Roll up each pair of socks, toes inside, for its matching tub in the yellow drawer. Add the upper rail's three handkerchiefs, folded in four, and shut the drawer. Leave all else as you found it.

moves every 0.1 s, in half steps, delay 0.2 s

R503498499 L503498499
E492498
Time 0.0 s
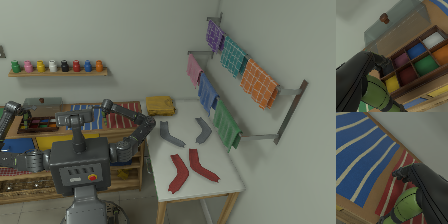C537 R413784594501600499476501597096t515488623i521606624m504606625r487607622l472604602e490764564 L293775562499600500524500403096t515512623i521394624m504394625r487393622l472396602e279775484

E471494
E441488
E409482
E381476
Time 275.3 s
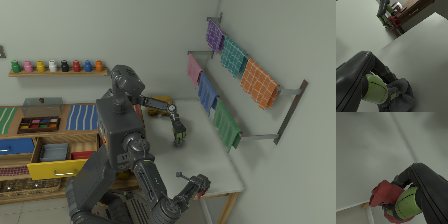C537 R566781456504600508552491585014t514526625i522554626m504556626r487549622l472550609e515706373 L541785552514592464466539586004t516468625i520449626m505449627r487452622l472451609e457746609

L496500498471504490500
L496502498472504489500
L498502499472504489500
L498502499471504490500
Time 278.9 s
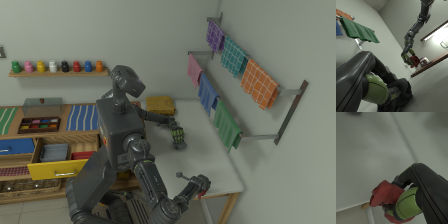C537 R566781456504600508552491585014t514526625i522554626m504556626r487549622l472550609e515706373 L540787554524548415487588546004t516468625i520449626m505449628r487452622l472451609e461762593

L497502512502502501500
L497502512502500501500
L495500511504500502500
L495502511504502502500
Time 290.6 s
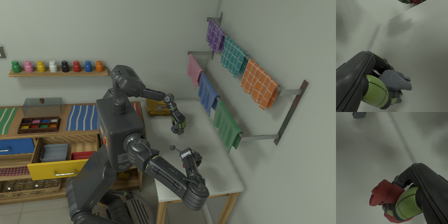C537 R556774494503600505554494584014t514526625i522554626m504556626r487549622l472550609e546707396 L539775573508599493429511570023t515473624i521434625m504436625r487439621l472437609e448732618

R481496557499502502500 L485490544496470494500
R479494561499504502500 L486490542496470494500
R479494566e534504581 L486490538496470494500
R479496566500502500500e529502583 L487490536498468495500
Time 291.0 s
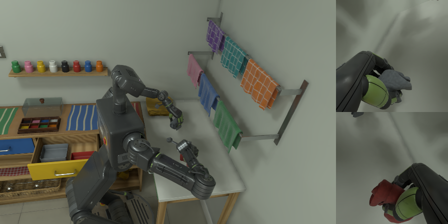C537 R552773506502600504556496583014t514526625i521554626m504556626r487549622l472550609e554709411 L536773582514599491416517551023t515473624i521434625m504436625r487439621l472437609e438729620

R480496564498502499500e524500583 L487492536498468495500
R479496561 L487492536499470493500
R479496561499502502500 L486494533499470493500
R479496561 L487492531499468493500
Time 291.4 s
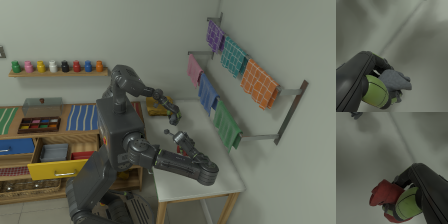C537 R548772521502600503557497582014t514526625i521554626m504556626r487549622l472550609e561710429 L534771591521598493407522529023t515473624i521434625m504436625r487439621l472437609e429726621

R482496560 L488494530498468495500
R483496558500502500500e501496572 L489496528500470496500
R484496552e497496565 L491496527501472494500
R484496546500500500500 L490496524501474494500
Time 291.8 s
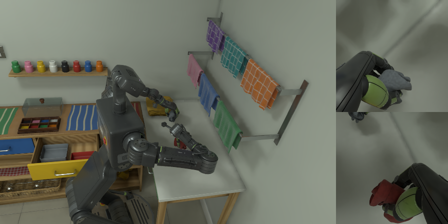C537 R543772535501600502558498581014t514526625i521554626m504556626r487549622l472550609e563711445 L532770599527596498404527506023t515473624i521434625m504436625r487439621l472437609e422724620

R488498534500500500500 L493496519500480496500
R491498522 L495496511501486498500
R495498511 L498496504501492498500
R499498502
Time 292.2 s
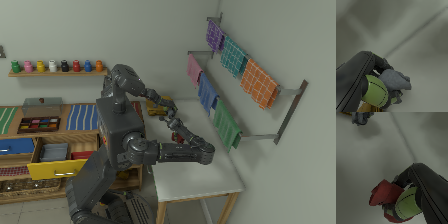C537 R540772545501600501559499581014t514526625i521554626m504556626r487549622l472550609e562711457 L530770605530595503406531488023t515473624i521434625m504436625r487439621l472437609e419724620

R499498497500500500500 L499498497
hold
hold
hold
hold
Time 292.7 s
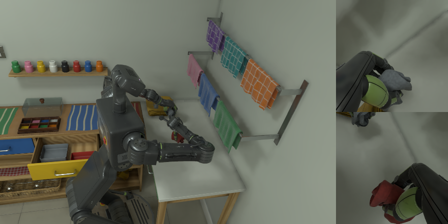C537 R540772547501600501559499581014t514526625i521554626m504556626r487549622l472550609e562712459 L530770606531595505406531485023t515473624i521434625m504436625r487439621l472437609e418724620

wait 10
B499500505
B496500512
B493500520
B490500528
R496496498500500500500 B487500536
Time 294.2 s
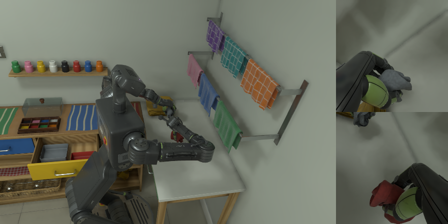C537 R538772549500600501557499582014t514526625i521554626m504556626r487549622l472550609e561712461 L527770607531595505407531483023t515473624i521434625m504436625r487439621l472437609e416724619

B485500542
R499498497 B483500549
B481500555
B479500561
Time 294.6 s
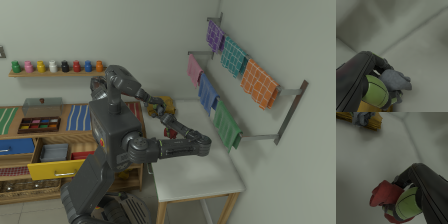C537 R525772556500600501547499588014t514526625i521554626m504556626r487549622l472550609e559711470 L507770613530595509409531472023t515473624i521434625m504436625r487439621l472437609e398724612

B477500566
B475500571
Rt501505500 B474500575
B473499578
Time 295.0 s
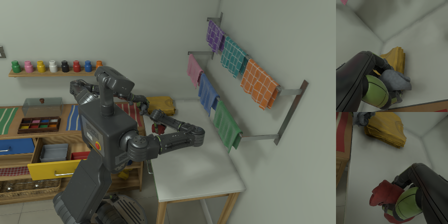C537 R503772564500600501530499596014t514526625i521554626m504556625r487549622l472550609e553711486 L475770617528595514416531455023t515473624i521434625m504436625r487439621l472437609e369724596

B472499580
Rt500506499i499497499m500497500r500498499l500499500 B471499581
B471499582
Rt500506499i500496499 B471499583
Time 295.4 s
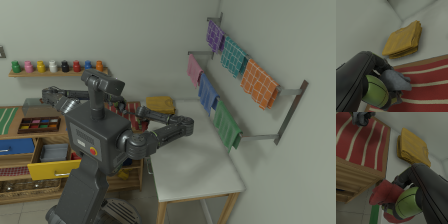C537 R474772568500600501506499600014t515526625i521554626m504555625r487549622l472550609e541711504 L434770613524595520429531437023t515473624i521434625m504436625r487439621l472437609e336724568

B472499582
Rm500498499 B472500581
Rt500507499 B473500578
Ri499496499 B474499575
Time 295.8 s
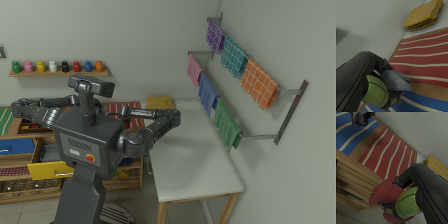C537 R443772565500600501481499598013t515526625i522554626m504554626r487548622l472549609e525712520 L393770598518595526447531421023t515473624i521434625m504436625r487439621l472437609e310724531

Rm501498499 B475499571
Ri499495499m501497499 B476500567
B478500562
L502498498 B480500557
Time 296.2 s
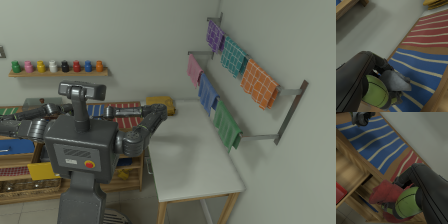C537 R417772556500600501459499591012t516527625i521554627m504554626r487548622l472549609e506712530 L361770577512595529466531411023t515473624i521434625m504436625r487439621l472437609e294724492

Rm500497499 B483500550
Rt499508498 B485500543
B487500537
B490500530
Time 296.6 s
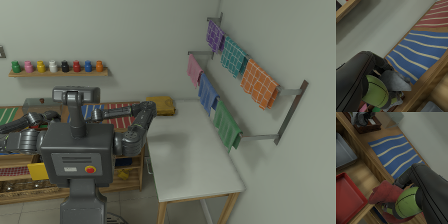C537 R399772546500600501445499583012t516526626i521553626m504553626r487547622l472549609e490712535 L340770557507595531481532407023t515473624i521434625m504436625r487439621l472437609e289724460

Rt499508499i500496499 B493500521
B495500513
hold
hold
